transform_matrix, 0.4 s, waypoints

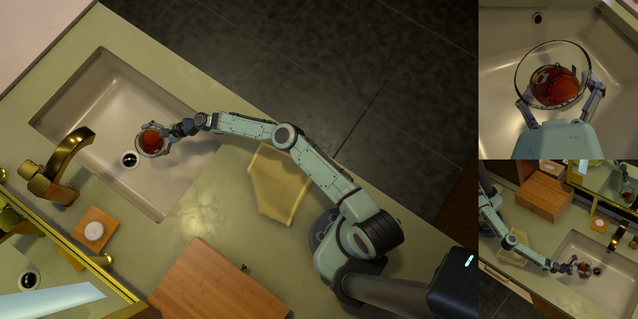R 618 79 865, 63 60 -50, 77 -39 50, 80. Camera 195 200 1918, 15 -21 -96, -81 -59 0
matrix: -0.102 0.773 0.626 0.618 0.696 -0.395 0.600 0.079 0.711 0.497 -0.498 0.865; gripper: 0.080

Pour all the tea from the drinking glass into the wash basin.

matrix: -0.243 0.740 0.627 0.618 0.758 -0.259 0.599 0.079 0.606 0.621 -0.498 0.866; gripper: 0.071
